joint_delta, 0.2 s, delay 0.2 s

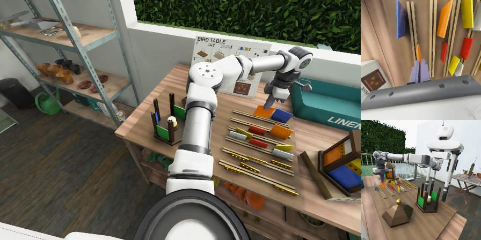R joints -8 103 96 71 76 89 31, 792 -290 121, 0 0 -100, -100 6 0, 2. Torso joints 638. Base. Camera 247 14 576, 65 12 -75, 18 -98 0

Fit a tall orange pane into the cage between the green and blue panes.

R431566453537450551439498 B500500500
